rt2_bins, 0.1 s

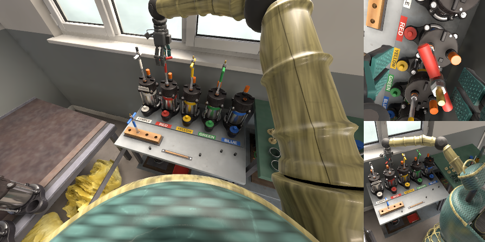R 882 131 466, -1 0 -100, 97 -26 -1, 90. Base. Camera 128 3 822, 64 2 -77, 3 -100 0

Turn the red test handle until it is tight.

0 113 121 128 128 128 128 50 128 128 128
